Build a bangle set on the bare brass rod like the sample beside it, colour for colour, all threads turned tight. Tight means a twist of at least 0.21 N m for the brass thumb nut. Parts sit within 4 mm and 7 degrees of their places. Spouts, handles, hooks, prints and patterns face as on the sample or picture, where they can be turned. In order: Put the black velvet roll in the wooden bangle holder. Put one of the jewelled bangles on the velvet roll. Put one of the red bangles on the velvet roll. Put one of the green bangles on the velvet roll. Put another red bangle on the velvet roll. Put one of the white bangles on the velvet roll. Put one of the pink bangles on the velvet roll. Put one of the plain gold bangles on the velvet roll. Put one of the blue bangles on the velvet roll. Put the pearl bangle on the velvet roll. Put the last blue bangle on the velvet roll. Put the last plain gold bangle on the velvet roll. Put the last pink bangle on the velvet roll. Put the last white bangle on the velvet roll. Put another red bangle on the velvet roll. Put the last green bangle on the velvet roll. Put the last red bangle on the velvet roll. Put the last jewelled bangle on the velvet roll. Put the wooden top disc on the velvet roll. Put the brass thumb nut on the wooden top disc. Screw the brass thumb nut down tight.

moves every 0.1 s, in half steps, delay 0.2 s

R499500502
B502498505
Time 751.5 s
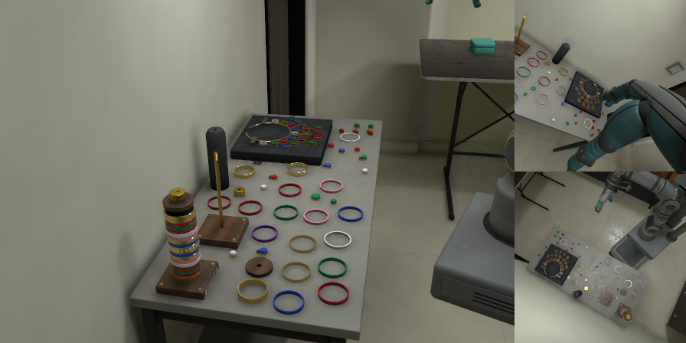C529 R603560545500600500416500554080t513490603i518589604m503590605e623542461

B507493518
B514487536
B521481553
B525477564
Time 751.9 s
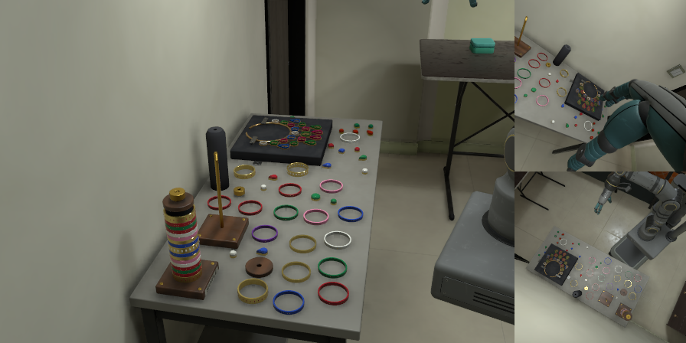C529 R598560546500600501413500550080t513490603i518589604m503590605e622542464

B527475569
B527476568
B524479562
B519483549
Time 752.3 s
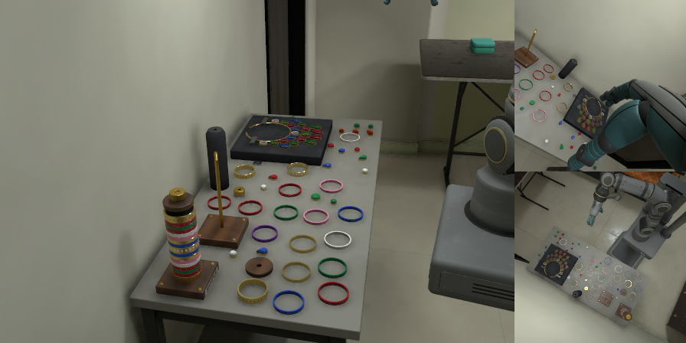C529 R577560552500600500406500533080t513490603i518589604m503590605e616542475

B512488532
B506495514
hold
hold
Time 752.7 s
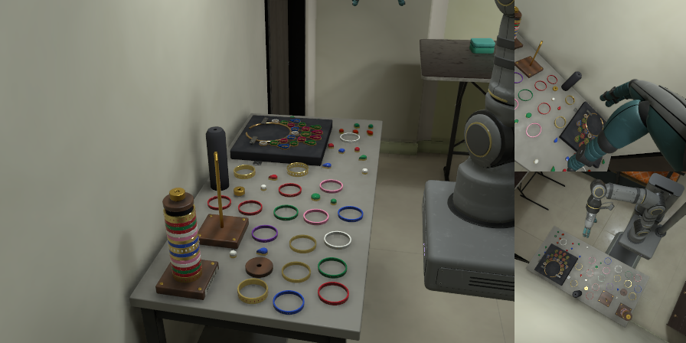C529 R565560554500600500403500523080t513490603i518589604m503590605e611542480

hold
hold
R498500501
hold
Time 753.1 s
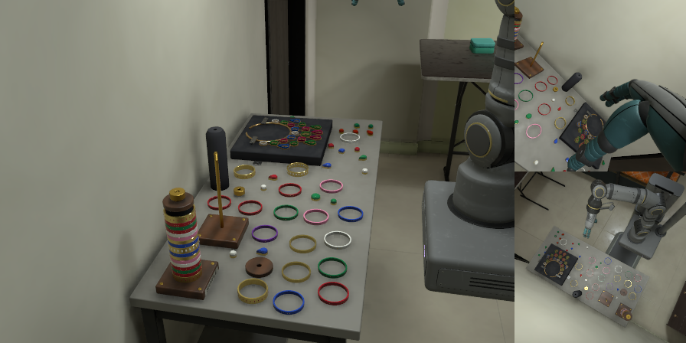C529 R565560553500600500403500523080t513490603i518589604m503590605e611542480

hold
R486512504498502501500t500503501i500497501m500497500
R473526509493504502500t500505501i500495501m500495500
R446552514486506506500m500495500
R426572521481510509500t500505500i500495500m500495500
R413588523478512511500t500503500m500499500
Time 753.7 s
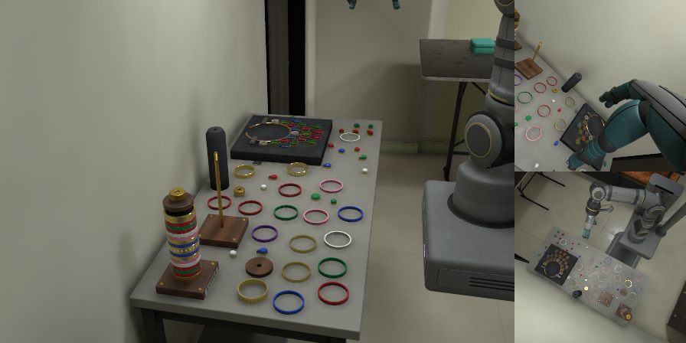C529 R561564554499600497403499525078t513494604i518584605m503585605e611542481

R408594526476512512500t500511501i500493501m500497500
R406594526476512512500t500502500i500499500
R404596525476512512500t500511501i500493501m500496500
R404596525478514513500t500497499i500502499m500498500
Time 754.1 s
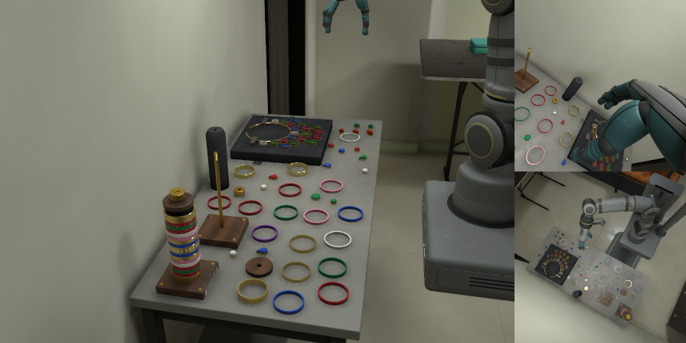C529 R545580557491598483405497532066t513501605i518579606m503582605e606543489

R404596525478514513500
R404596525478514513500t500494499
R404596525475514514500t500497500i500502500
R404596523475514514500
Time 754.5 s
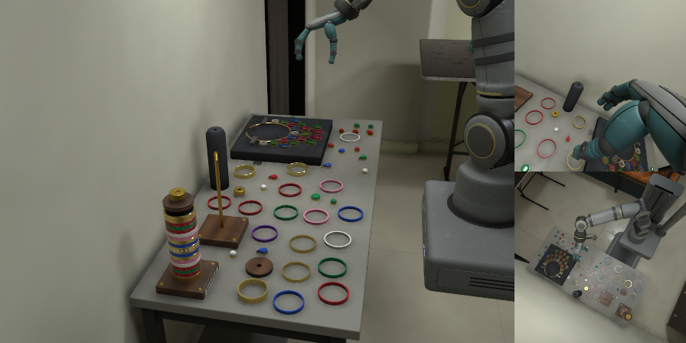C529 R528596561483594470408496540068t513499604i518580605m503580605e599546500

R404594523475514514500
R405596521478512513500
R405596521478512513500
R405596521478512513500
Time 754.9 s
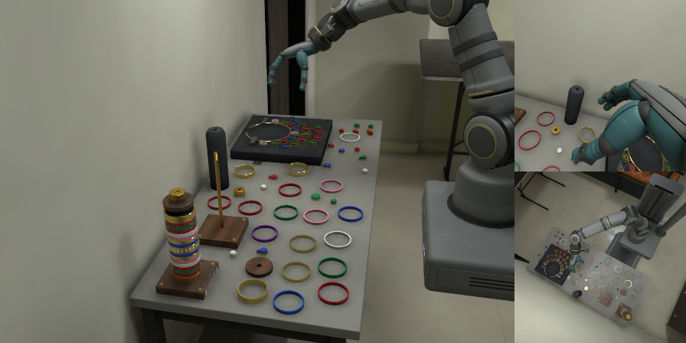C529 R511613565473587458412496548070t513498605i518581605m503580605e591555512

R403596519476514512500
R403596519475514514500
R404594515477514514500
R411586513480514513500
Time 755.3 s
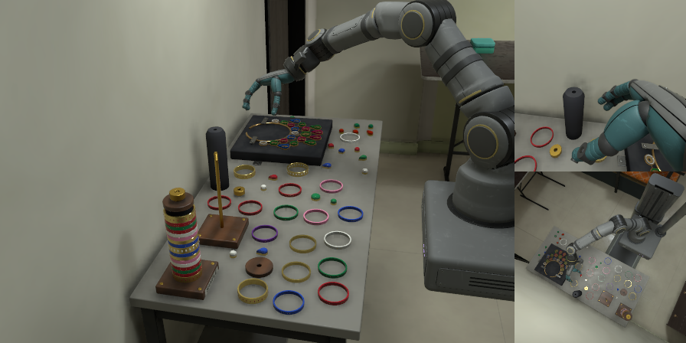C529 R494630567465578448416498554069t513498605i518581605m503580605e581569523

R421574507483512510500
R441554504487508509500
R460536501492506506500
R481518501
